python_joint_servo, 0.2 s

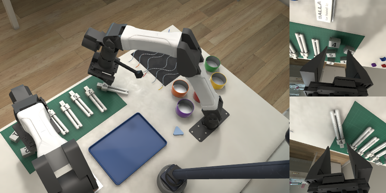R joints 30 36 67 65 91 -7, 441 -88 75, 19 9 -98, -60 80 -4, 52. L joints 8 8 106 54 92 7, 366 257 72, 20 0 -98, 2 100 1, 60. Camera -43 332 965, 32 -44 -84, -68 -73 12
right.servo_j([0.527, 0.628, 1.167, 1.136, 1.589, -0.122])
right.gripper.move(0.052)
left.servo_j([0.139, 0.139, 1.858, 0.950, 1.602, 0.117])
left.gripper.move(0.060)

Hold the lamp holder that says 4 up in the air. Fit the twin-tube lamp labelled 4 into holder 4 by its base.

right.servo_j([0.552, 0.647, 1.159, 1.112, 1.589, -0.137])
left.servo_j([0.146, 0.131, 1.879, 0.932, 1.608, 0.118])
